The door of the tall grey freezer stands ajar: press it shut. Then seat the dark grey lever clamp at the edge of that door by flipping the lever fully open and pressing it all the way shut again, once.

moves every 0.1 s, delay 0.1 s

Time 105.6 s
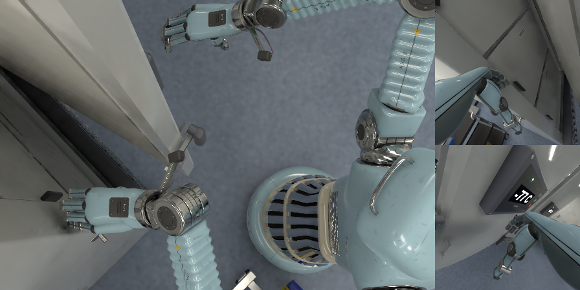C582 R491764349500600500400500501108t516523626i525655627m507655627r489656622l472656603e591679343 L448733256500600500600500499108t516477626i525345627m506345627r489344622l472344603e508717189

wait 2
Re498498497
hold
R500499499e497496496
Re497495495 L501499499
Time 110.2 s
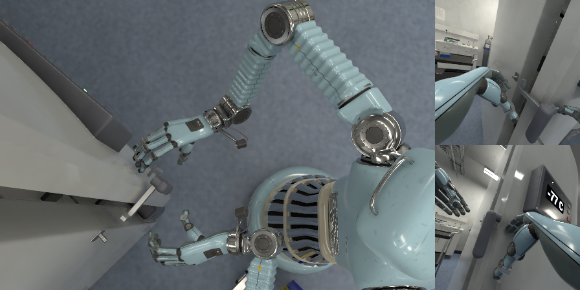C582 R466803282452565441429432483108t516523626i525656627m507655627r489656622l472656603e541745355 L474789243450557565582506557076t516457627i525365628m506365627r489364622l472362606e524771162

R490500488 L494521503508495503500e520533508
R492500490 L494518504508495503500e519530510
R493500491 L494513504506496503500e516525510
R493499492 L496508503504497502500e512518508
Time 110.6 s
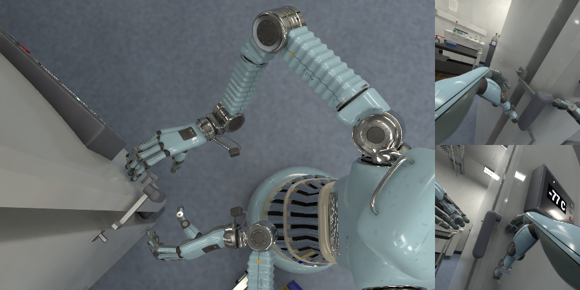C582 R461803277452565441429432483108t516523626i525655627m507655627r489656622l472656603e537746351 L470798244443546568577501564076t516457627i525365628m506365627r489364622l472362606e533785165

R494499493 L498505502503498501500e508511506
R494499493
R495500494
R496500495
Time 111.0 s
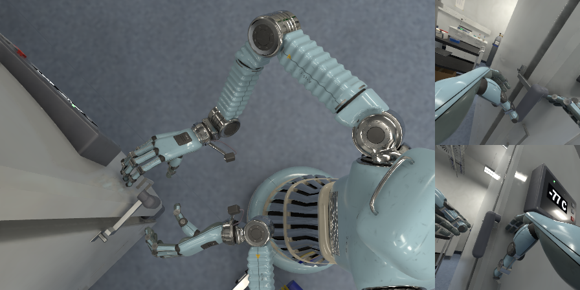C582 R458803274452565441429432483108t516523626i525655627m507655627r489656622l472656603e534747349 L469800245440542568575500566076t516457627i525365628m506365627r489364622l472362606e536791168

R497500496
hold
hold
hold
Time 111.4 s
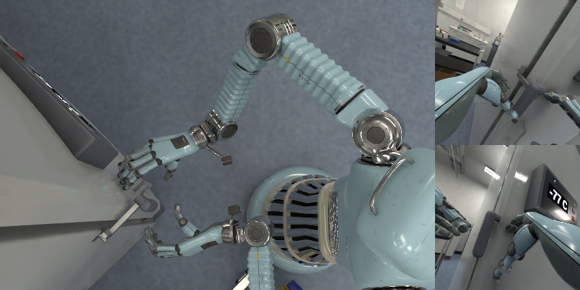C582 R457803272452565441429432483108t516523626i525655627m507655627r489656622l472656603e533748348 L469800245440542568575500566076t516457627i525365628m506365627r489364622l472362606e536790168

hold
R506500506 L496502503t500495500i500504500m500505500r500505500l500505500
R513500514 L492505507e503507508
R520500522 L490507510t500495500i500504500m500505500r500505500l500505500e506511512
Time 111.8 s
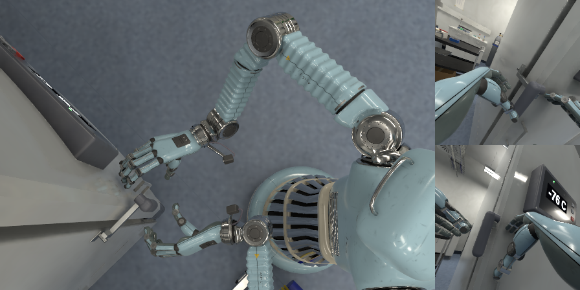C582 R458803274452565441429432483108t516523626i525655627m507655627r489656622l472656603e534747349 L468801246440542568575500566071t516455628i525367628m506367627r489367622l472365606e536791168

R525500528 L490507510t500495500i500505500m500505500r500505500l500505500e503508512
R527500532 L489508510t500495500m500505500r500505500l500505500
R528501535 L489508510t500495500i500505500m500505500r500505500l500505500
R527501537 L490507509t500495500i500505500m500505500r500505500l500505500
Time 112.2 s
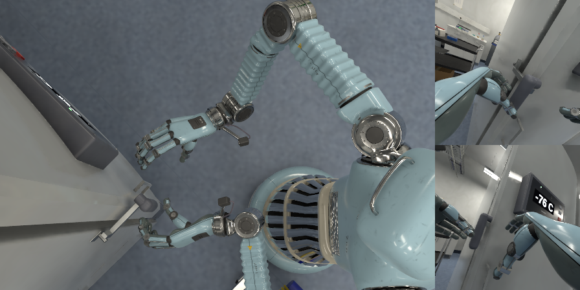C582 R469803287451565442429432483108t516523626i525655627m507655627r489656622l472656603e543744356 L463804251440542568575500566059t516448628i525372628m506374627r489373622l472371606e537794174

R526501537e522489513 L492505509t500495500i500505500m500505500r500505500l500505500
R523501533 L494504507t500495500i500505500m500505500r500505500l500505500
R519501528 L496503505t500496500i500505500m500505500r500505500l500505500
R513501522 L497502502t500501500i500505500m500505500r500505500l500505500
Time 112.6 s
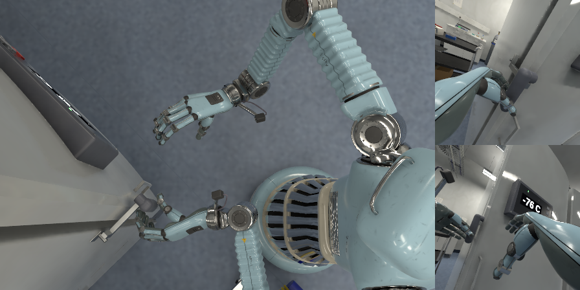C582 R480804302451565441429432484108t516523626i525655627m507655627r489656622l472656603e553739362 L459807255440542568575500566047t516443628i525379628m506380627r489379622l472378606e536794178

R508500515 Lt500502500i500505500m500505500r500505500l500505500
Li500505500m500505500r500505500l500505500
R501500501 Li500505500m500505500r500505500l500505500
L501499500502500498500i500505500m500505500r500505500l500505500
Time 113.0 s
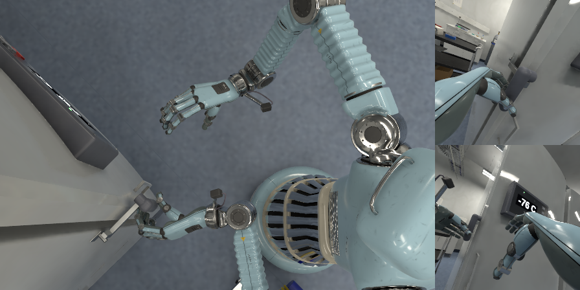C582 R483804308452565441429432483108t516523626i525655627m507655627r489656622l472656603e557738364 L459807255440542568575500566043t516445628i525385628m506386627r489385622l472384606e535794179

L503499502505500495500i500500499m501500500r500505500
L506499505508501493500t500493500i500503499m500501499r500501500e506506503
L508499508510501491500t501486500i499507499m500504499r500502500e511510506
R501500500 L508498508511500490500t501482498i499511498m500507498e509509507
